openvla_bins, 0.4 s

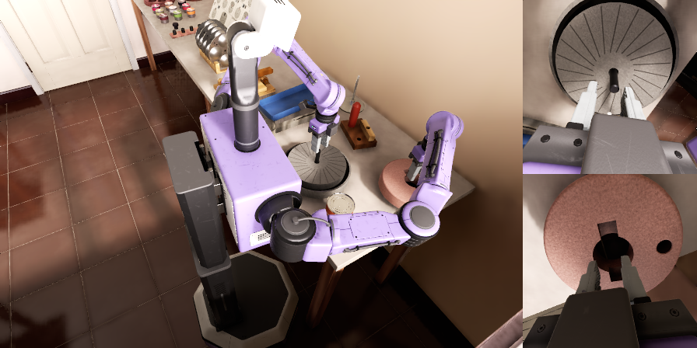R 522 2 1042, 0 66 75, 98 -16 14, 33. L 206 -101 1093, 0 66 75, -78 47 -41, 37. Base. Camera 886, 0 -66 -75

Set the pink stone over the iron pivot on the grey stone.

128 142 145 128 128 128 89 148 64 157 127 137 138 99 128 128 128
